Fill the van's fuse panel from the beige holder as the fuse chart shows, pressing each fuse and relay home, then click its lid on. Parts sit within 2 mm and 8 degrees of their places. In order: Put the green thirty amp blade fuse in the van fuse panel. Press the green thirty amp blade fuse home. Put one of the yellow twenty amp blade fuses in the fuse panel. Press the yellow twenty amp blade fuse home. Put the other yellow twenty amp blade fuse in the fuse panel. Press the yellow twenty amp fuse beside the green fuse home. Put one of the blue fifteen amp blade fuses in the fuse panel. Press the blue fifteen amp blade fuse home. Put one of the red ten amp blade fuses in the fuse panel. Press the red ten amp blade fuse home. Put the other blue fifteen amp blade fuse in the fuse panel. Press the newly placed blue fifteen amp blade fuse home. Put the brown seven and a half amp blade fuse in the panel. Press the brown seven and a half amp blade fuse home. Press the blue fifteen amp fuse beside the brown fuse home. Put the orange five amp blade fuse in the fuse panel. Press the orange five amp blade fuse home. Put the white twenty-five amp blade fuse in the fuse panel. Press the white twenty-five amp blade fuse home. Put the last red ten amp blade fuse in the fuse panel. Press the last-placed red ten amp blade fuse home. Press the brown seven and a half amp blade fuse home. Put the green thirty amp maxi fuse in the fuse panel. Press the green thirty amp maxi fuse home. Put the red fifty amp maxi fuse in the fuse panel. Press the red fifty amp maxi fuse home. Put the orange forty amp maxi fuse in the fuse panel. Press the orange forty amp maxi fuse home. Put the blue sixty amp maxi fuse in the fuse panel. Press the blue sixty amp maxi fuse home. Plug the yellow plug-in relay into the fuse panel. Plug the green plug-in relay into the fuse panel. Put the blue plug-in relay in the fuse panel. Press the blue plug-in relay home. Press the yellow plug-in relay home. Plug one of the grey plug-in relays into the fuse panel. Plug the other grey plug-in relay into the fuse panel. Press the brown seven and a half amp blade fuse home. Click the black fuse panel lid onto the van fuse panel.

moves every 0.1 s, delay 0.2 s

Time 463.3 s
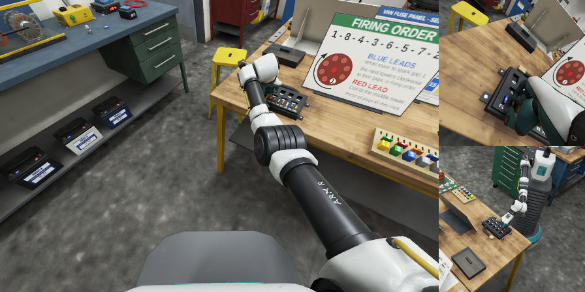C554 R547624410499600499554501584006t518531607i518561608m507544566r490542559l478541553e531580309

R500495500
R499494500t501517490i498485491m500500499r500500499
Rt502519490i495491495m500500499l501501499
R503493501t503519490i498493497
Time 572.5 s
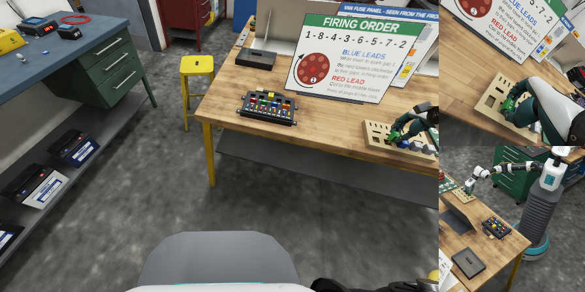C554 R654613347500600500534500594023t515528624i523567625m506567625r490543556l478541551e617578249

R472482514
R458488521
R452490525
R447493528500499500500
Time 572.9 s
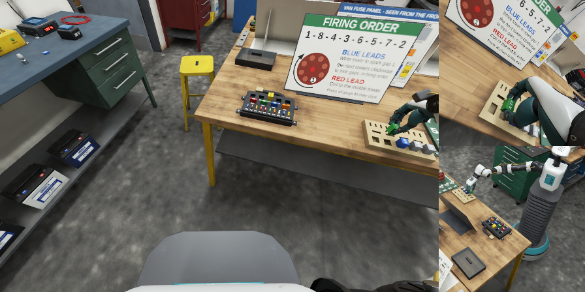C554 R647607351500600500535500594023t515528624i523567625m506567625r490543556l478541551e616580253

R447493528
R447494528
R448494527
R448494527500499500500
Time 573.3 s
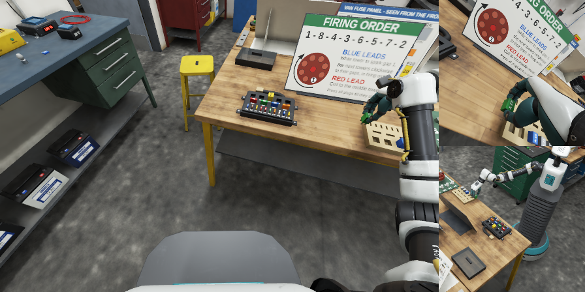C554 R624605363500600500534500594023t515528624i523567625m506567625r490543556l478541551e599595272

R449494527
R448494528500499500500
R448494528500499500500
R448494528
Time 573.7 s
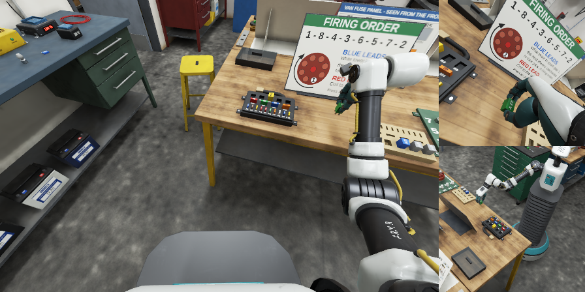C554 R604603375500600500533500594023t515528624i523567625m506567625r490543556l478541551e579599288

R448494527500499499500
R448494527
R448494527501499500500t500512497
R448494527501499500500
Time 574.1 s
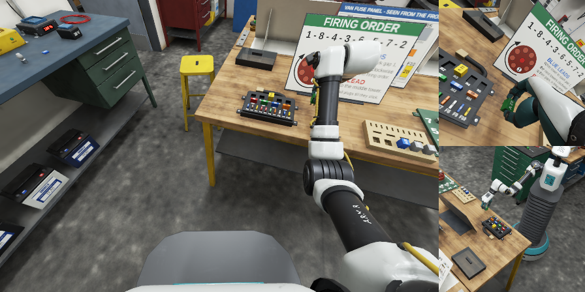C554 R583601386501600500532500595023t515528624i523567625m506567625r490543556l478541551e559597299

R448495527
R448495527
R449497527
R451499526500499500500
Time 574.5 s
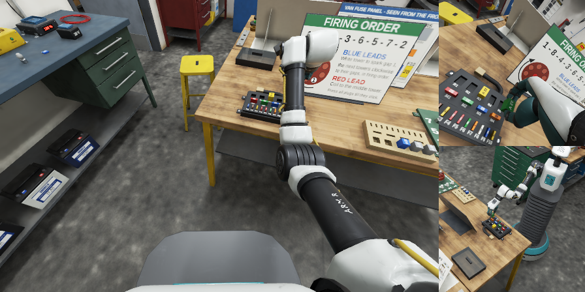C554 R563600397501600500531500595023t514528624i523566625m506567625r490543556l478541551e542589305

R456501523
R463505518
R472508514
R482511508
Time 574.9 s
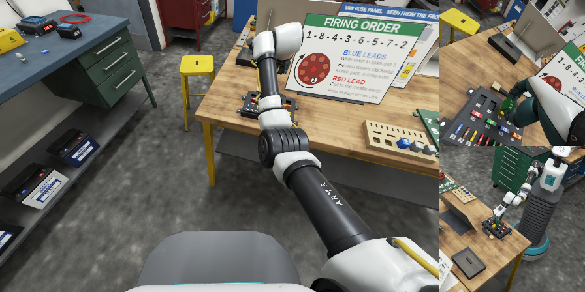C554 R545601407501600500530500595023t514528624i523566625m506567625r490543556l478541551e532580309

R490510504
R496507500
R498502499501500500500
hold
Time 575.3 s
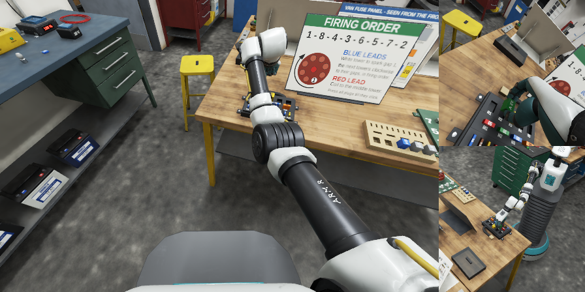C554 R540606410501600500530500595023t514528624i523566625m506567625r490543556l478541551e530578309

hold
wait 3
R500497499
hold
hold
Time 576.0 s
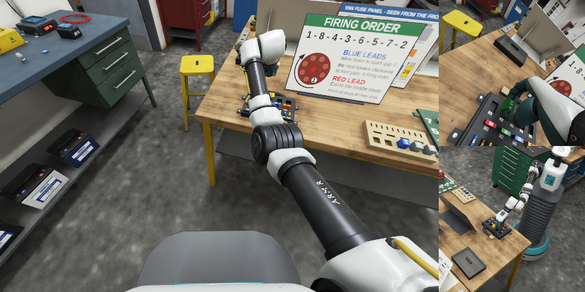C554 R540606410500600500530499595023t514528624i523566625m506567625r490543556l478541551e529579309

hold
R494503500
R488508501
R486514502500500499500
R489516501
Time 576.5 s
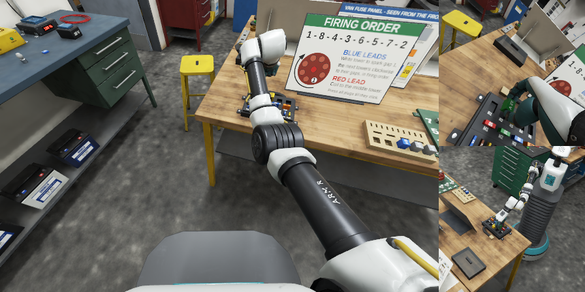C554 R540606410501600501530499595023t514528624i523566625m506567625r490543556l478541551e529579309

R493516500
R497514499
R499510499
R500507498
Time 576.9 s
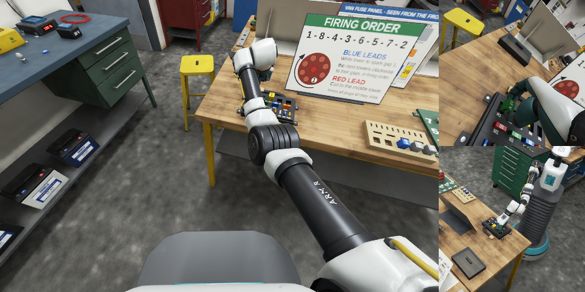C554 R536614411501600500530499595023t514528624i523566625m506567625r490543556l478541551e527579308

R499504498
hold
hold
hold
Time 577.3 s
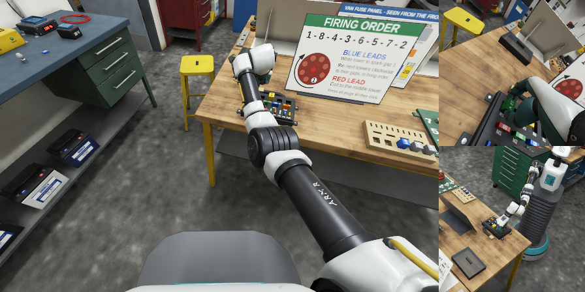C554 R536616412501600501530498595023t514528624i523566625m506566625r490543556l478541551e527580309

R499507498t502519494i499490497m500490496r500500501
R499511498t503526491i499487496m499486494
R499514497t503527490i499487496
R499515497m499487495r500500499
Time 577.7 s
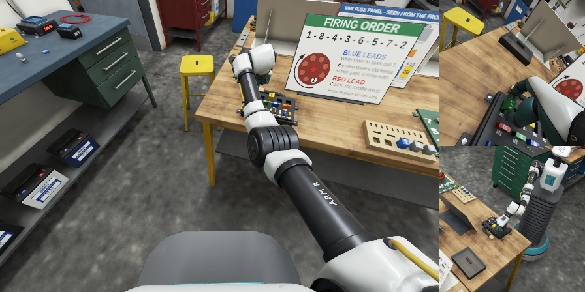C554 R536616412501600501530498595022t514528624i523566625m507566625r490543556l478541551e527580309

R499518497
R499519498
R500519497
hold
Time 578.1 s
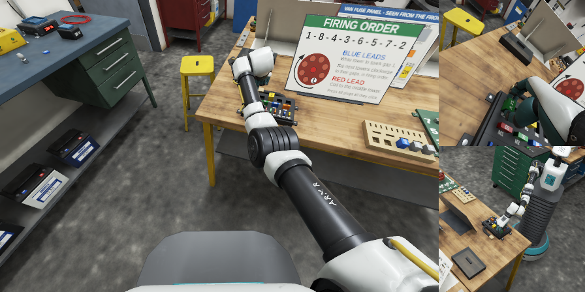C554 R536617413501600503530497595022t514529624i524565625m506566624r490543556l478541551e528580310

hold
hold
R498510497
R498505497t503521494i498490498m500491497
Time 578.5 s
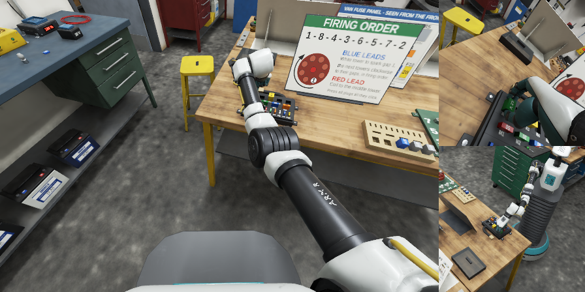C554 R536618413501600502530497595022t514529624i524565625m506566624r490543556l478541551e528580309

R498502498t501507498i499496499m500496499
R498500498t500499500i500501500m500501500
R498500497t500497500i501503500m500503500
Rt500497500i501504500m500504500
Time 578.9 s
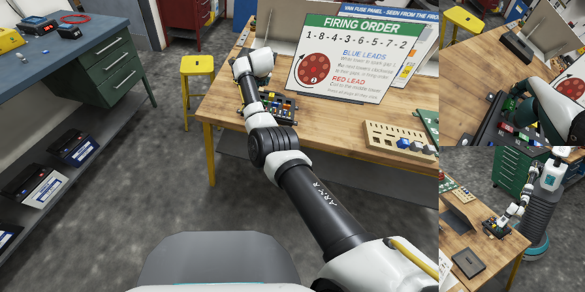C554 R536618412501600501530499595023t514527624i523566625m506566625r490543556l478541551e527580308

R499499497m500502500
Ri500501500
Rt500498500r500499502l500499501
hold
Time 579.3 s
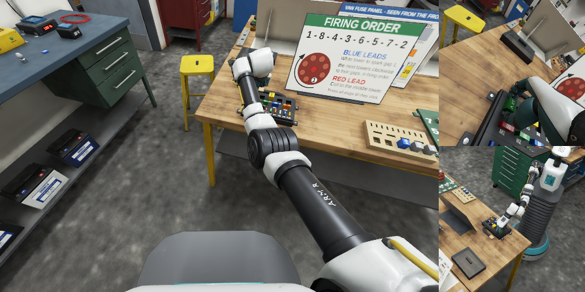C554 R535618411501600500530499595030t514524624i524570625m506570625r490543556l478541551e527581308

Rl500500502
R499492499r500500501l500500501
R499481499
R502469497t501498500i500502500m500503500r500500502l500500502
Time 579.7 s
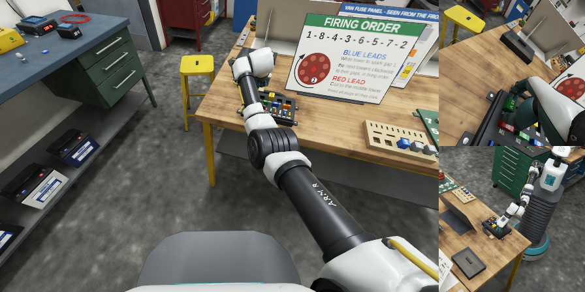C554 R536618411501600500530499595032t514523624i524570625m506570625r490542558l478541553e527581308

R508461493i499503500r500500504l500500503
R521464487t501498501l501499505
R536474480m500501501r500500503
R546488474500501500500m500501501l501499503
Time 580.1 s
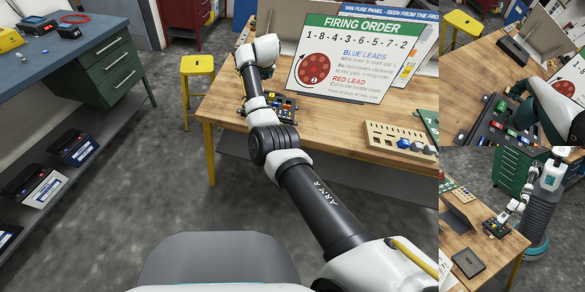C554 R539605409501600501530499595036t515521624i524573625m506573625r490542562l478540556e529580309

R549494472r500500502
R549497472
R549498472r500499501
R549499472r500499501
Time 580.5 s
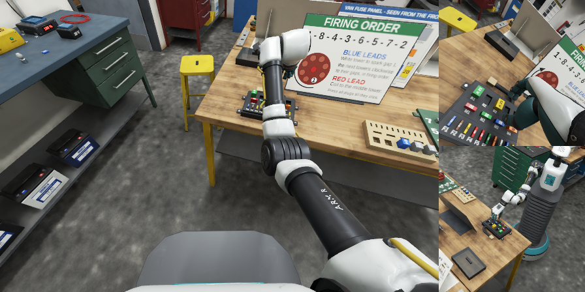C554 R558602399501600501531498595038t515520625i523573625m506573626r490542564l479539559e539590305

R548499473499501500500
R549499473r500499501
R549500473r500499501
R549500472
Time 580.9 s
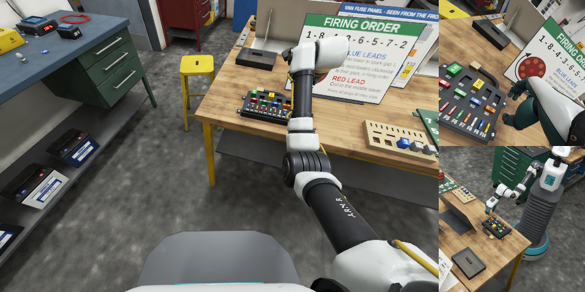C554 R578602388501600501532499595038t515520625i523573625m506573626r490541565l479539559e555596300

R549501472500501500500
R549500472
R548500473
R549500473500501501500
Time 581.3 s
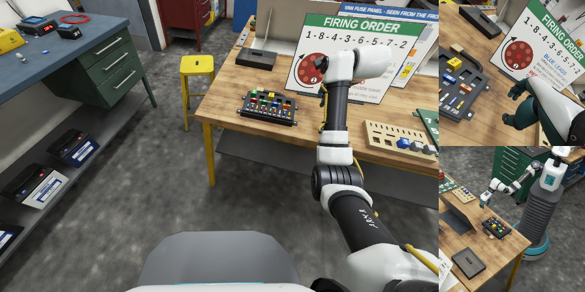C554 R598603378501600501532499595038t515520625i523573625m506573626r490540566l479539559e573600291

R548500473
R549500472
R548500472
R549500472499501500500
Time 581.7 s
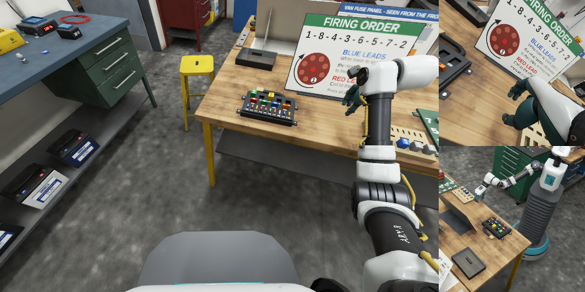C554 R618604367500600500533500594038t515520625i523573625m506573626r490540566l479539559e593597278

R548500473
R549500473
R549501473
R547501473
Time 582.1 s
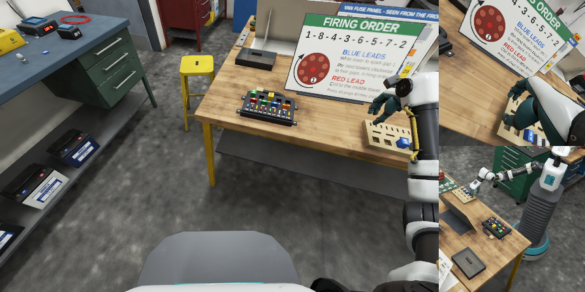C554 R638605357500600499534501594038t515520625i523573625m506573626r490540566l479539559e608588263

R543501475
R537501479
R529503483
R521505487500501500500
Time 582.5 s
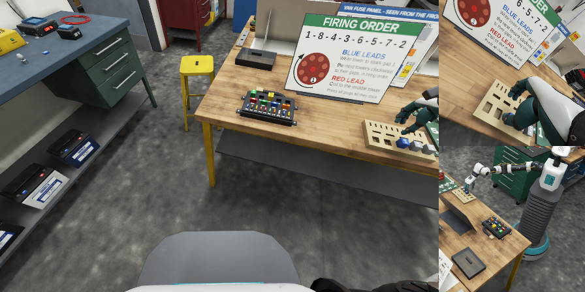C554 R656606348500600500534500594038t515520625i523573625m506573626r490540566l479539559e617577253

R514505490
R507504494
R503501496
hold
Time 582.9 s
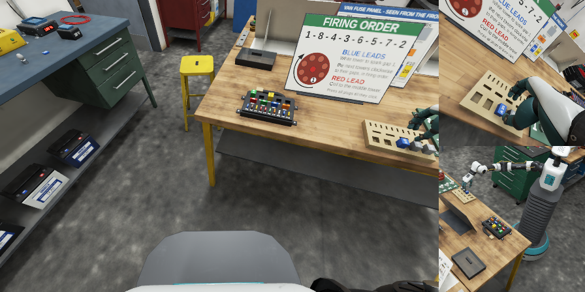C554 R663609344500600499535501594038t515520625i523573625m506573626r490540566l479539559e618575251

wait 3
R498499499
R497499499
hold
hold
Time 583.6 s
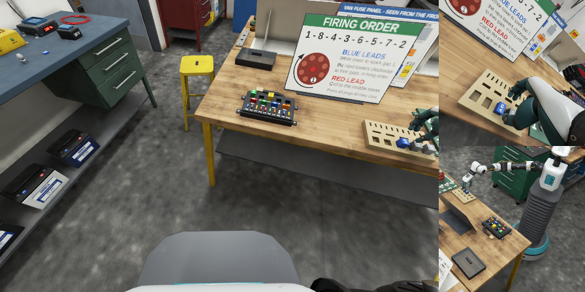C554 R663609344500600499535501594038t515520625i523573625m506573626r490540566l479539559e618574250

hold
R499505499
R499512499501500500500
R499517498
R499516498
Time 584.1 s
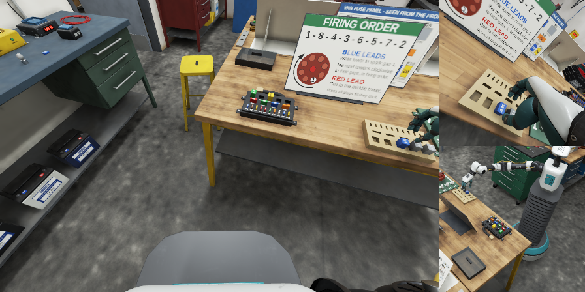C554 R663610344500600500535500594038t515520625i523573625m506573626r490540566l479539559e618575250

R498514498
R498512499
R499509499
R499505499
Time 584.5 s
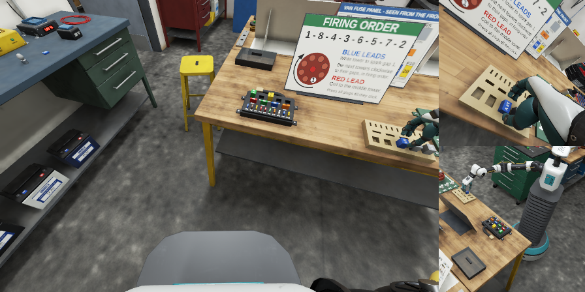C554 R663617344500600500535500594038t515520625i523573625m506573626r490540566l479539559e617577250

R499501499
hold
hold
Rt500506500i500496501m500494500
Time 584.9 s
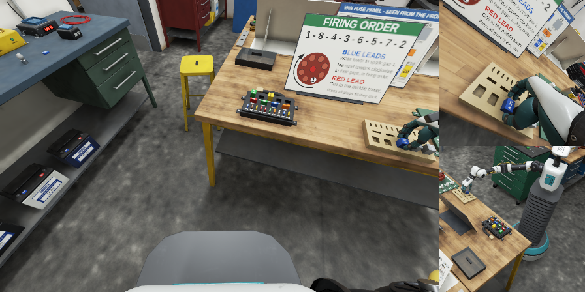C554 R663620344500600500535500594038t515520625i523573625m506573626r490540566l479539559e617579250

hold
Rt500506500i500496500m500494500
Rt500505500i500493500m500494500
Rt500505500m500494500
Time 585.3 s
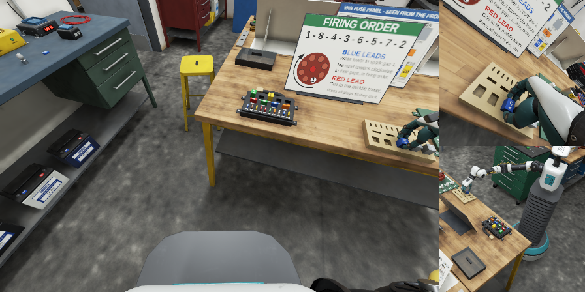C554 R663620344500600500535500594028t515525625i523570626m506568626r490540566l479539559e617579250

Rt500500499i500497500m500499500
Rt501506498i500498499m500497498
R498499498t501512497i500496498m500495497r500500498l500500498
Rt501515496i499494498m500493497r500500497l501500497
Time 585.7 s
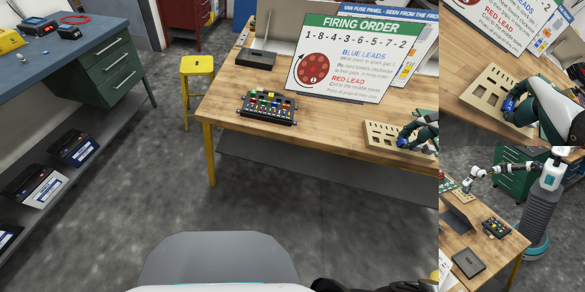C554 R663620344500600500535500594025t515526624i524566626m506566626r490540566l479539559e617579250

hold
Rr500500497l501501498
Rr500500497l500500498
Rl500500498
Rr500500497l500500498
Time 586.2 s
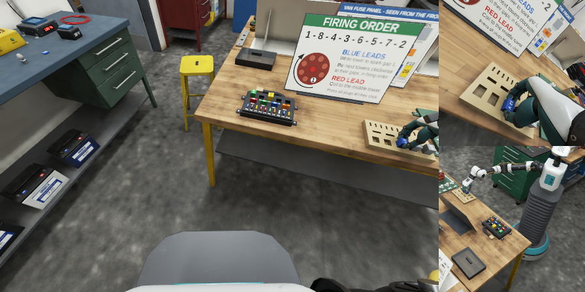C554 R663621344500600500535500594023t515528624i523566625m507566625r490540562l479540556e617579250

R499496499
R499493499t502513497r500501497l500501498
R498490498
R498488498
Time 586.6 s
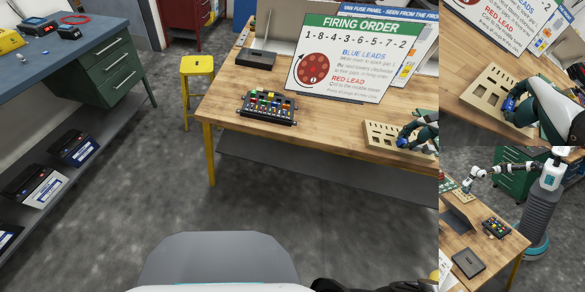C554 R663620344500600500535500594023t515528624i523566625m507566625r491540558l479540553e617579250

R499487498r499501499l500501499
R499486499
R499484499
R498480499t501513497r500501499
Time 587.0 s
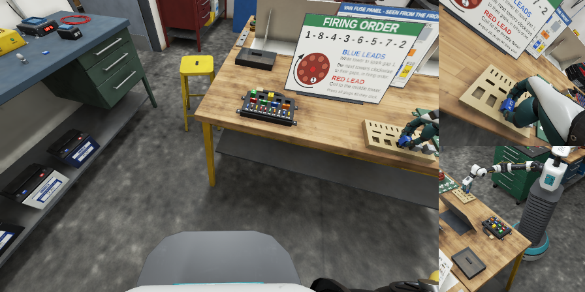C554 R663616344500600500535500594023t516528624i523566625m507566625r490541557l478541552e618577250

R493477503
R482478510
R470483518500499499500
R459488525
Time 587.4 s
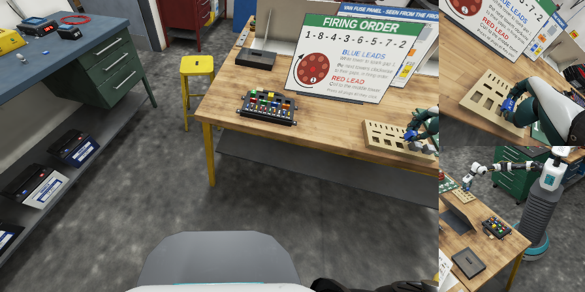C554 R660608346500600500535500594023t515528624i523566625m507566625r490542556l478542551e618576252

R453492528
R450495530
R450496529500499500500
R450496529
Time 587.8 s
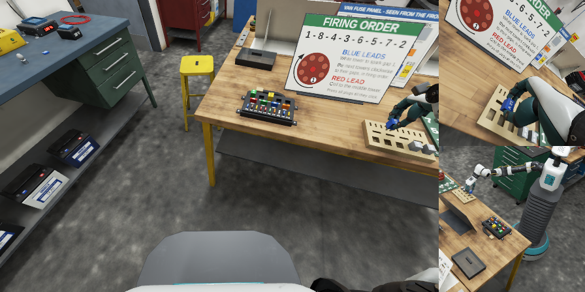C554 R643605356501600500534500594023t515528624i523566625m507566625r490542556l478542551e609586263

R450495528
R450495528500499500500
R450496528
R449497528500499500500
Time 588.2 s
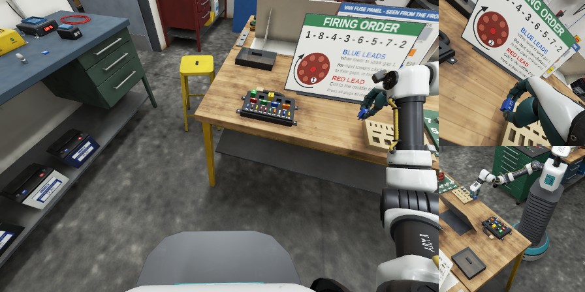C554 R626604367500600500533500594023t515528624i523566625m507566625r490542556l478542551e598593275

R449497528500499500500
R450496527500499500500
R450496527500499500500
R449497527500499500500
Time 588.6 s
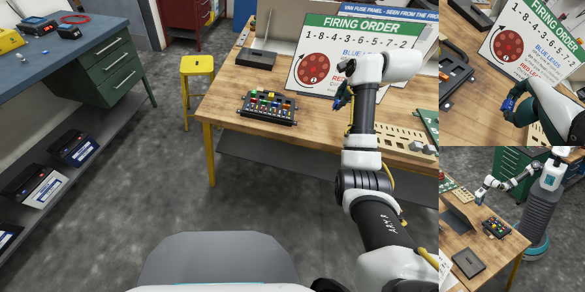C554 R606604378500600500532500595023t515528624i523566625m507566625r490542556l478542551e581597289

R449498527
R449498528
R452498526501499500500
R455499524
